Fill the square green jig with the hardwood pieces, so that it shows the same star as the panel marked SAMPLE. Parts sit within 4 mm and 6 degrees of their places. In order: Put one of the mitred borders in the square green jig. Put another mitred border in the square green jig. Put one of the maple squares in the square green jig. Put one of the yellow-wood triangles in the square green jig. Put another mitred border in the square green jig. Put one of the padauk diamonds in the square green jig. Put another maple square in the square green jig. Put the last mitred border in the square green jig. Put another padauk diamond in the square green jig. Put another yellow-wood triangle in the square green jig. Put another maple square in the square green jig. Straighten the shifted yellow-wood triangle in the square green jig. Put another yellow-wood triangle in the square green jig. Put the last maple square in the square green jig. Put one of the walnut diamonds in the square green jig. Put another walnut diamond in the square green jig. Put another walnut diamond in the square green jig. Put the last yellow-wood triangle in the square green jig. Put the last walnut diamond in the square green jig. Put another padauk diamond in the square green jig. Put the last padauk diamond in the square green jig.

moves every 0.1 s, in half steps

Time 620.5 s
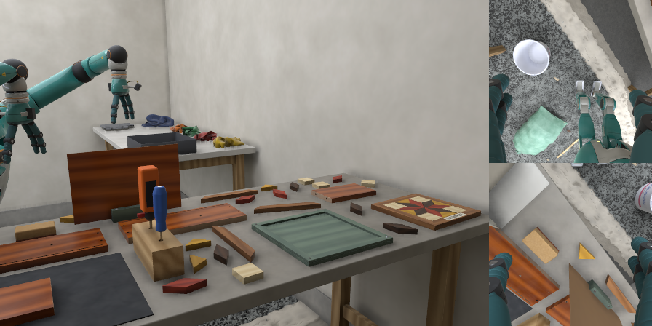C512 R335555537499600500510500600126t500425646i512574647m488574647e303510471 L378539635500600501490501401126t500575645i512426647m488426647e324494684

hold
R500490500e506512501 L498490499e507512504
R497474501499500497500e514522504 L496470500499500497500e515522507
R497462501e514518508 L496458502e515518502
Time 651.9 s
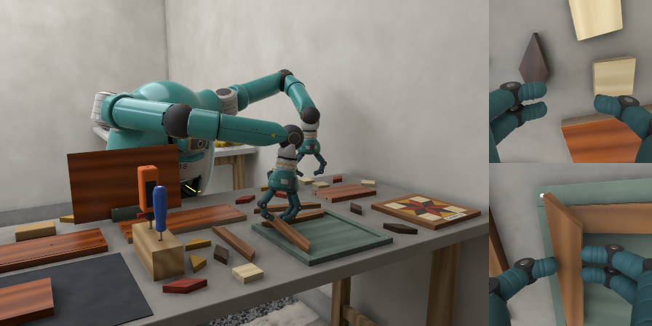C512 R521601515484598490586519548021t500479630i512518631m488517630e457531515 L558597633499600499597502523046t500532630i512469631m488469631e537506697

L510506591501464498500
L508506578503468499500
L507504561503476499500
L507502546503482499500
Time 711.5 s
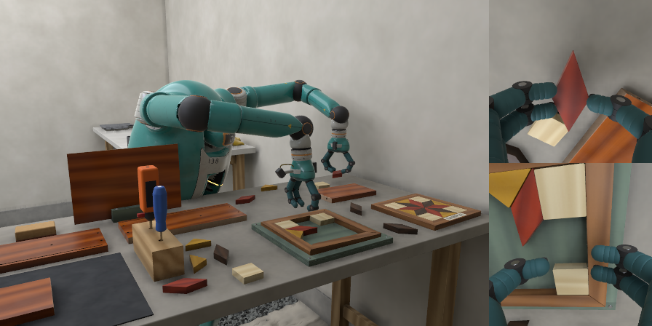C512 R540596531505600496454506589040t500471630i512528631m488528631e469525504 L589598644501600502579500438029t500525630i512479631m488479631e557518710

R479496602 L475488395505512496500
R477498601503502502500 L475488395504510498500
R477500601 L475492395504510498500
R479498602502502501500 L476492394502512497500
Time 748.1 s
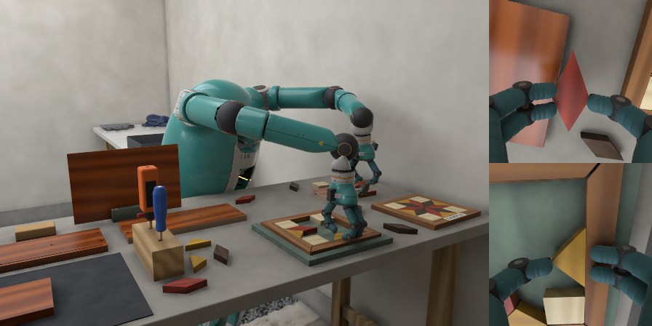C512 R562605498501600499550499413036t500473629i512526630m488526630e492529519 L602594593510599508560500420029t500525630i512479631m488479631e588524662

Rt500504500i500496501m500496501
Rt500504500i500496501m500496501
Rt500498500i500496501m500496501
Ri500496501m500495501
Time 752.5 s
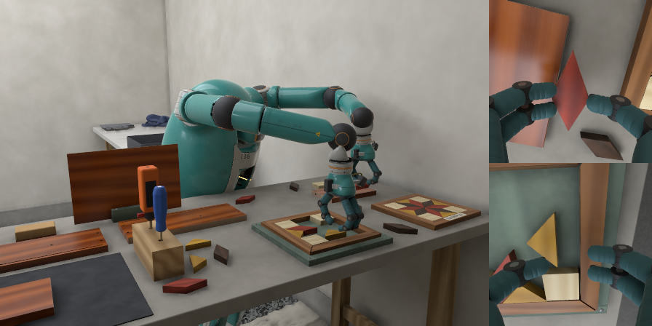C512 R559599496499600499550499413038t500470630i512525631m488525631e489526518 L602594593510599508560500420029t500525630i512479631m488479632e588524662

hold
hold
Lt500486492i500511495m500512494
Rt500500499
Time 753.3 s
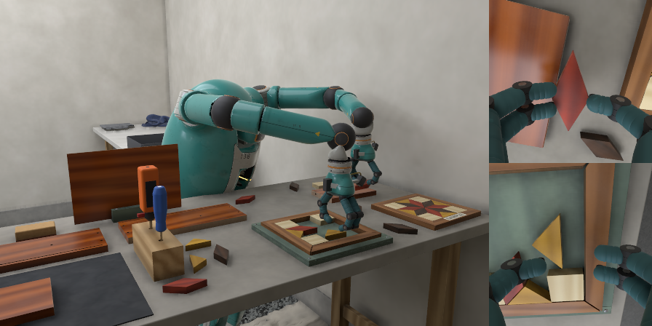C512 R558599499499600499548499412046t500467630i512531631m488531631e489526517 L602594593510599508560500420029t500525630i512479631m488479632e588524662

R492502540501504498500
R492502532501504498500e487488494
R497502520
hold
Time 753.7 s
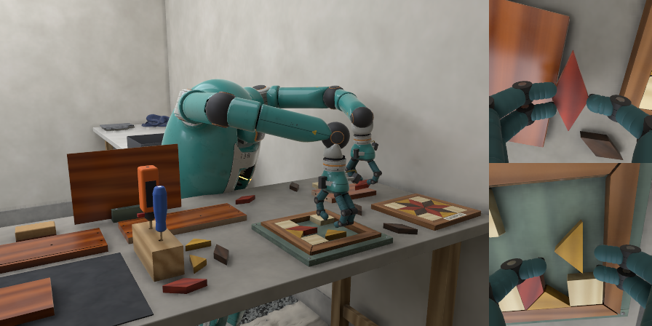C512 R557599505500600499546499411046t500467630i512531631m488531631e485524516 L602594593510599508560500420029t500525630i512479631m488479632e588524662

R500502500502500501500
hold
hold
R497516501
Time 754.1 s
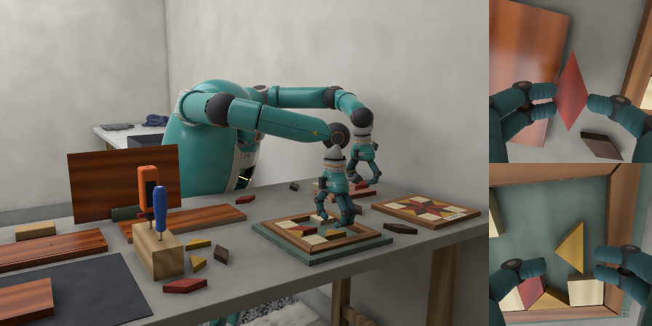C512 R557599504500600500546500411046t500467630i512531631m488531631e486524516 L602594593510599508560500420029t500525630i512479631m488479632e588524662

R497532501
R498534499
R500524500
R500514500
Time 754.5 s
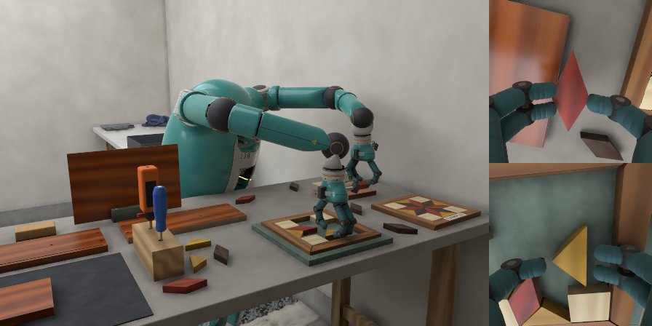C512 R557606504500600500546500411046t500467630i512531631m488531631e486527516 L602594593510599508560500420029t500525630i512479631m488479632e588524662

hold
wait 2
Rt500504500i500495500m500495500
hold
Rt500504500i500495500m500495500
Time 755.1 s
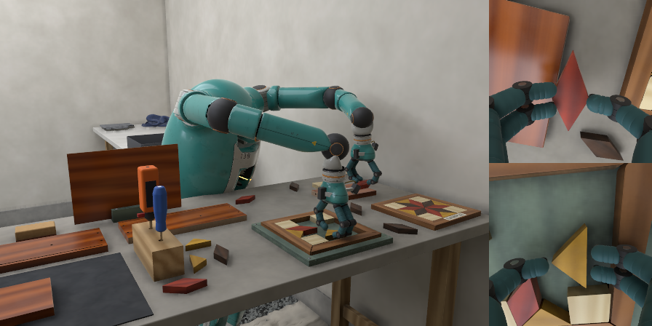C512 R557606504500600500546500411039t500471630i512527631m488527631e486527516 L602594593510599508560500420029t500525630i512479631m488479632e588524662

Rt500505500i500495500m500495500
Ri500495500m500495500
Rt500504500i500495500m500495500
Rt500503500i500495500m500495500
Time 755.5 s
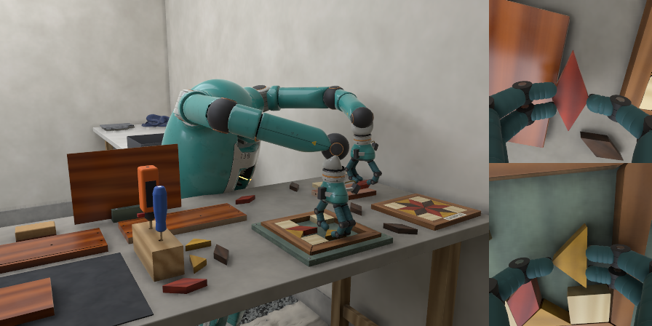C512 R557606504500600500546500411030t500474630i512522631m488522631e486527516 L602594593510599508560500420029t500525630i512479631m488479632e588524662

Rt500498500i500499500m500499500
Rt500502498i500498498m500498498
hold
R500494500t500504498i500497499m500497499
R500480500
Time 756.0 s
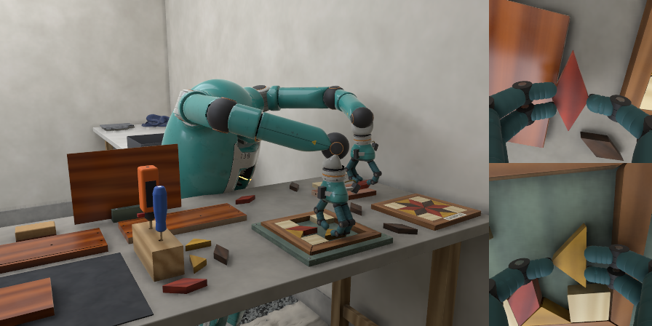C512 R557605504500600500546500411029t500475629i512521630m488521630e486527516 L602594593510599508560500420029t500525630i512479631m488479632e588524662

R503468495t500504499i500497500
R504464482500498500500i500496499m500496499
R506474468499496502500t500505499
R508492460497494501500t500506498i500495498m500495498
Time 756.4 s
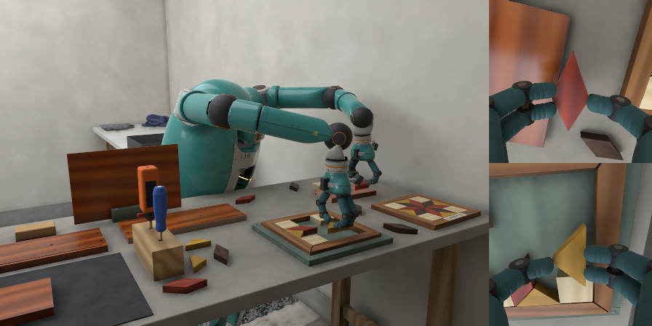C512 R558599500500600500547500412029t500475629i512521631m488521630e487525517 L602594593510599508560500420029t500525630i512479631m488479632e588524662

R507502469
R502502485t500508497i500494498m500494498
hold
hold
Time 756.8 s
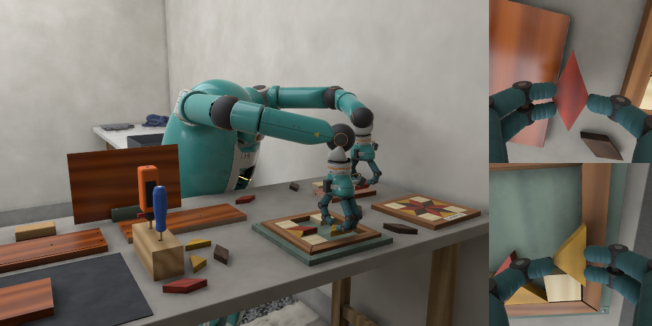C512 R559599496500600499549499413029t500475630i512521631m488521631e488526517 L602594593510599508560500420029t500525630i512479631m488479632e588524662

Rt500509496i500492497m500492497
R502504501
R501510506501498498500t500510495i500491496m500491496
R500512507
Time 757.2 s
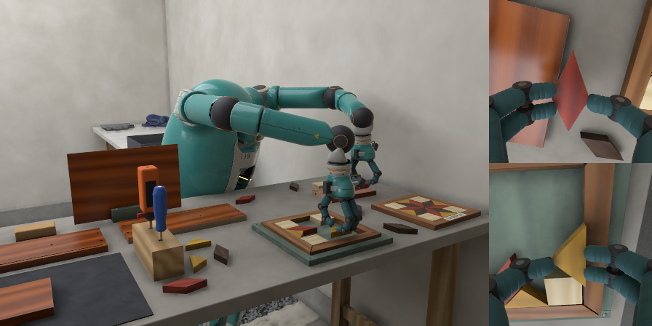C512 R559600497501600499550499413029t500475630i512521631m488521631e488526517 L602594593510599508560500420029t500525630i512479631m488479632e588524662

R499514502t500512494i500490496m500490496
R500514500
R500514500
R500510500t500513493i500489495m500489495
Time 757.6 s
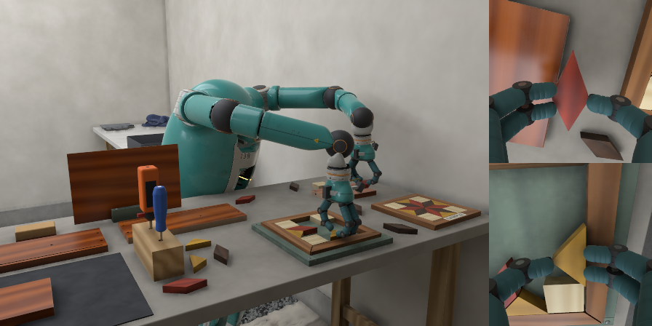C512 R559603497501600499550499413029t500475630i512521631m488521631e488528517 L602594593510599508560500420029t500525630i512479631m488479632e588524662

R500510500
R501508498
R499506494t500515493i500488495m500488495
R497502493
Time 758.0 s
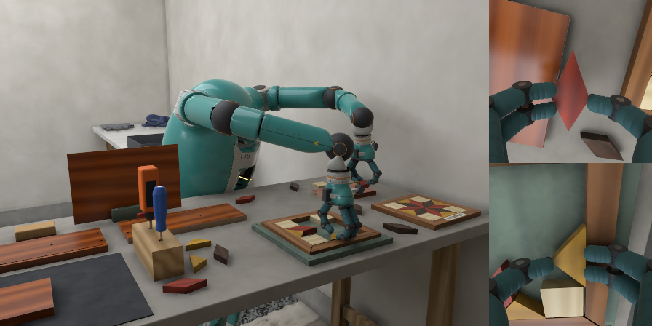C512 R559605497501600499550499413028t500475630i512521631m488520631e489529517 L602594593510599508560500420029t500525630i512479631m488479632e588524662

hold
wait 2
Rt500512494i500491496m500491496
Rt500504498i500497499m500497499
R501498498t500499500i500501500m500501500
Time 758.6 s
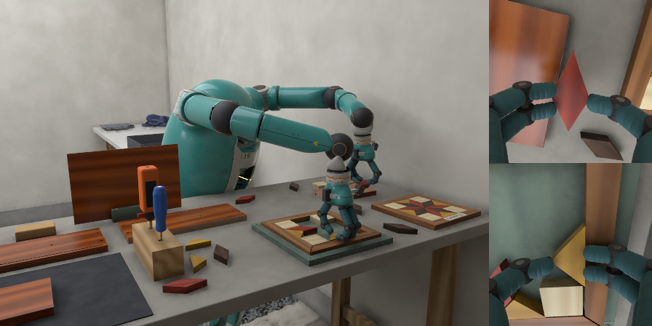C512 R558605496501600499550499413028t500475631i512520631m488520631e488529517 L602594593510599508560500420029t500525630i512479631m488479632e588524662

R500496500t500498500i500502500m500502500
R500494500t500496500i500504500m500504500
R500492500t500493500i500508500m500508500
R500484500i500509500m500509500
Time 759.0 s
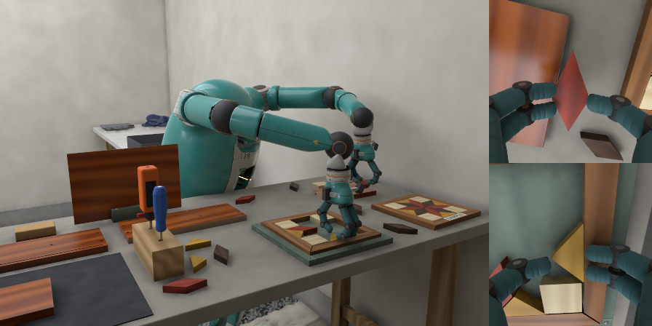C512 R558603496501600499550499413036t500471631i512524631m488524631e488529517 L602594593510599508560500420029t500525630i512479631m488479632e588524662

R494478501t500497499e496480495
R474478500t500500499i500503499
R447482498500502500500m500501499
R421486498
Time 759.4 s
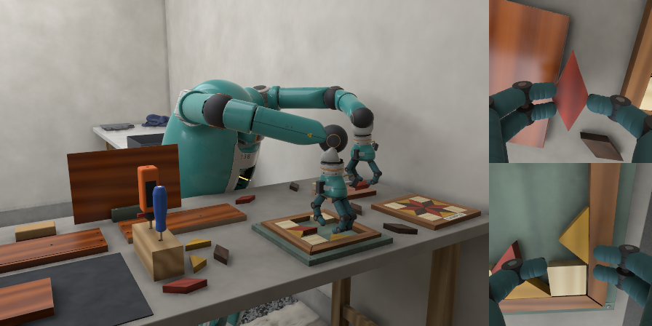C512 R552599496501600499549499413045t500468630i512530631m488530631e481524514 L602594593510599508560500420029t500525630i512479631m488479632e588524662

R405490498
R396490497502502501500
R393488498
R391492498
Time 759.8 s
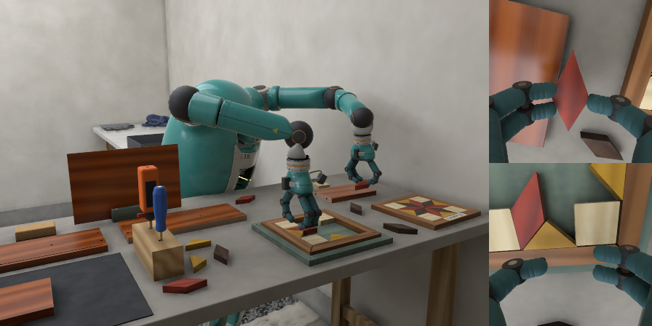C512 R530596496501600499548499412044t500469630i512530630m488530630e459518510 L602594593510599508560500420029t500525630i512479631m488479632e588524662

R391496498
R391500498502502501500
R389504497
R391508498
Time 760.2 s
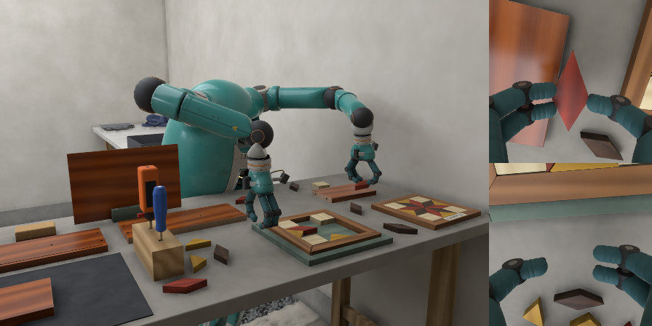C512 R506596495501600499547499412044t500469630i512530630m488530630e437512512 L602594593510599508560500420029t500525630i512479631m488479632e588524662

R391510498
R392512497502502501500
R396514497
R407514499
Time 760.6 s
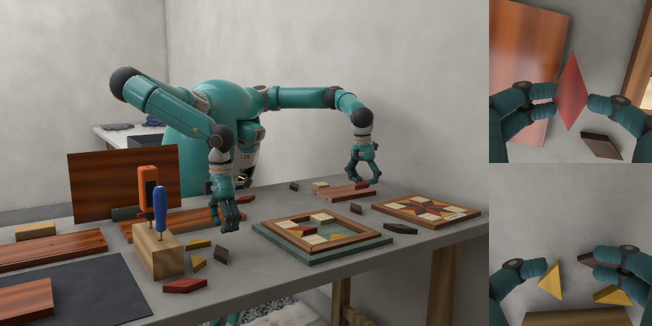C512 R482599495501600500547499412044t500469630i512530630m488530630e420505519 L602594593510599508560500420029t500525630i512479631m488479632e588524662

R420512500
R437510499e467488522
R453508499
R477504500
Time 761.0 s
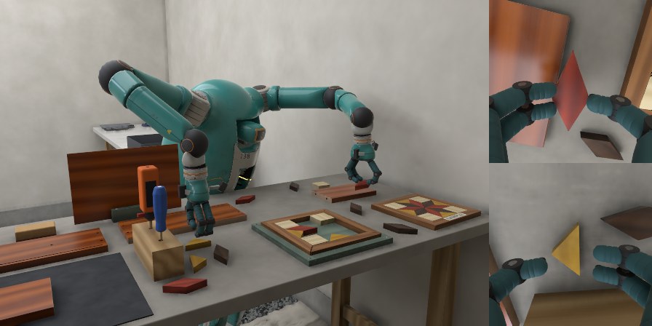C512 R468601495501600500547499412044t500469630i512530630m488530630e413502525 L602594593510599508560500420029t500525630i512479631m488479632e588524662

R491502499
hold
hold
R502516504
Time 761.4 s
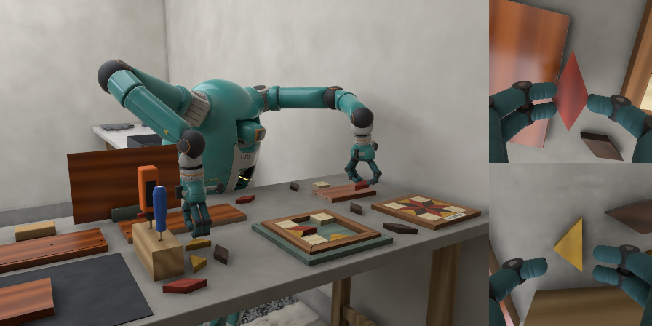C512 R467601495501600500547500412044t500469630i512530630m488530630e412501525 L602594593510599508560500420029t500525630i512479631m488479632e588524662

R504530505
R502532504
R502524501
R500514500
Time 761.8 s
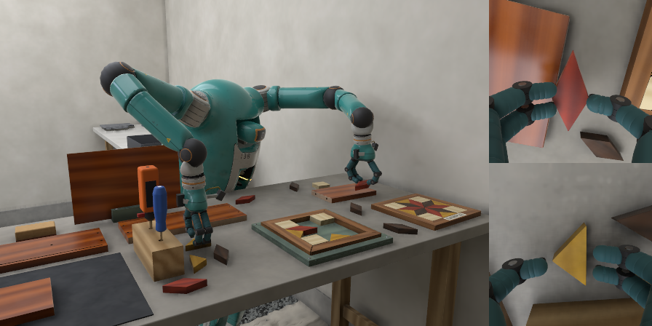C512 R467607496500600500546500411044t500469630i512530630m488530630e415503523 L602594593510599508560500420029t500525630i512479631m488479632e588524662

hold
hold
hold
Rt500506500i500495500m500495500
hold
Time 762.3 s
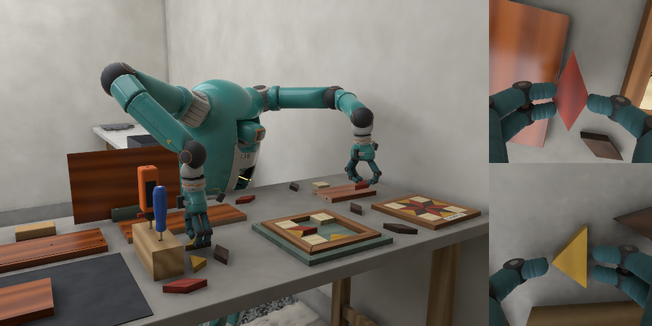C512 R467608496500600500546500411040t500471630i512528630m488528630e415503523 L602594593510599508560500420029t500525630i512479631m488479632e588524662

Rt500506500
Ri500495500m500495500
Rt500502500i500495500m500495500
Rt500502500m500495500
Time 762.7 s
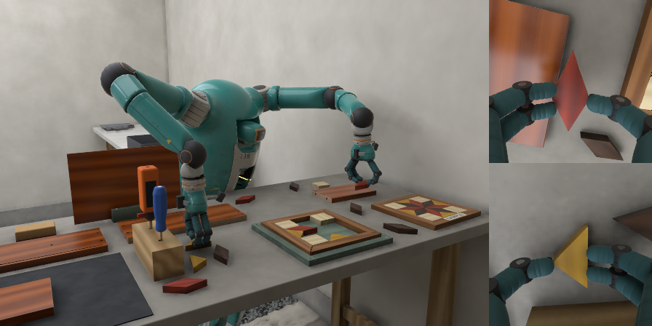C512 R467608496501600500546500411030t500475630i512522630m488522631e415503523 L602594593510599508560500420029t500525630i512479631m488479632e588524662

Rt500498500i500500501m500500501
Rt500501498i500499499m500499499
R500496500
R500484500t500504499i500497499m500497499
R506472501500498500500
